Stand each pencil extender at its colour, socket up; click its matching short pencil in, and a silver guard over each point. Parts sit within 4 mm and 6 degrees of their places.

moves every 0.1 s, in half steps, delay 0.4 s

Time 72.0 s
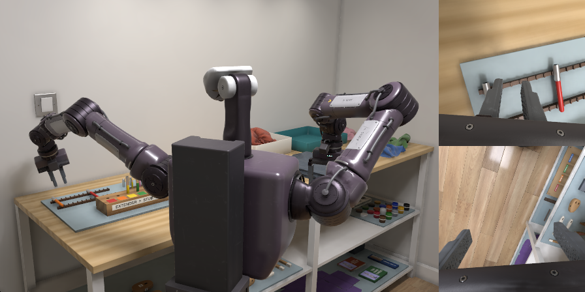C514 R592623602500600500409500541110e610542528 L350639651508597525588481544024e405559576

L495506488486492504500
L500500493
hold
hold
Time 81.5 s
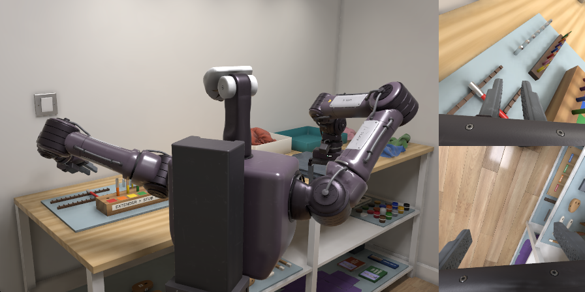C514 R592623602500600500409500541110e610542529 L378629662540567562591461484024e394565550

L485520510463470509500e532496585
L489522507465472508500
L493522505465472508500
L495522501465474508500
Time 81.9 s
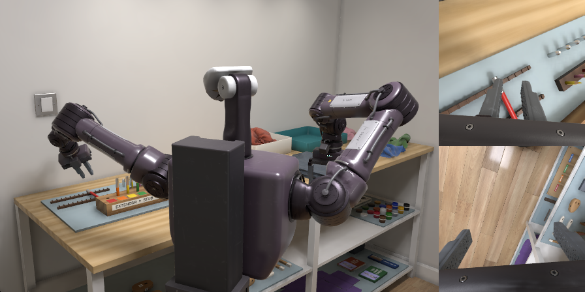C514 R592623602500600500409500541110e610542528 L373634667520587545593468519024e401559566

L500522500465472508500
L503524499464472510500e565524588
L504520498470478508500e555530573
L505514496479484504500e537532552
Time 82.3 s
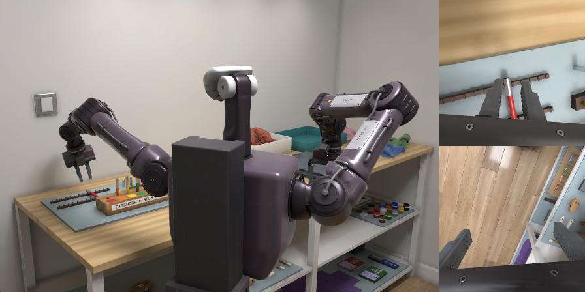C514 R592623602500600500409500541110e610542528 L371639669508597523587482545024e410560584

L502506497489492503500
hold
L500496496500500500500
hold
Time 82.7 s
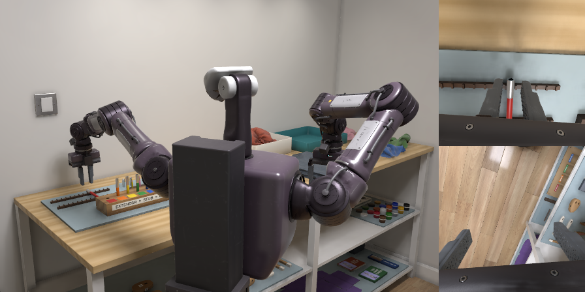C514 R592623602500600500409500541110e610542528 L371644669501600502578498562024e421565599

hold
L502514497
L503530495
L501534494
